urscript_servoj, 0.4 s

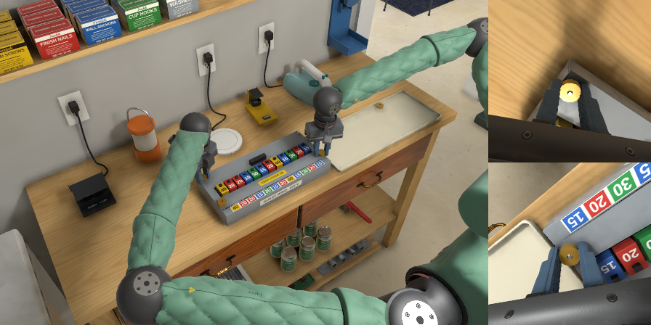R joints 119 32 -110 117 -69 77 103, 640 -28 69, 0 0 -100, 42 91 0, 23. L joints 111 56 -105 103 -79 90 -115, 772 343 68, 0 0 -100, 34 -94 0, 23. Torso joints 512. Base. Camera -67 719 1066, 59 -37 -72, -56 -83 -3
servoj([2.0825, 0.5622, -1.9134, 2.0367, -1.2104, 1.3365, 1.7891]) # right
rq_move(201) # right
servoj([1.9419, 0.9760, -1.8293, 1.7942, -1.3709, 1.5710, -2.0051]) # left
rq_move(201) # left
set_torso([0.512])
set_base([0.000, 0.000, 0.0000])

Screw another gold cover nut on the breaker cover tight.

servoj([2.0932, 0.5577, -1.9258, 2.0348, -1.2025, 1.3275, 1.8556]) # right
rq_move(220) # right
servoj([1.9426, 0.9755, -1.8292, 1.7928, -1.3710, 1.5708, -2.0038]) # left
rq_move(220) # left
set_base([0.000, 0.000, 0.0003])
